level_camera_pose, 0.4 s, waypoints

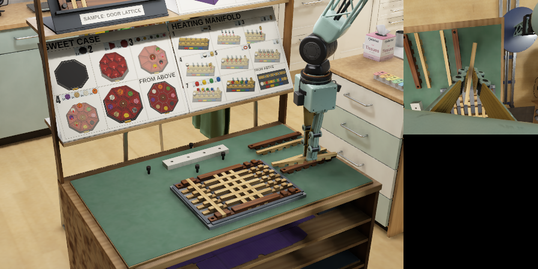R 330 854 1565, 1 100 1, 28 1 -96, 11. Base. Camera 950, 0 45 89, 100 0 0
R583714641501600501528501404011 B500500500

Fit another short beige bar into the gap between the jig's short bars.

R558714628500600500484500401000
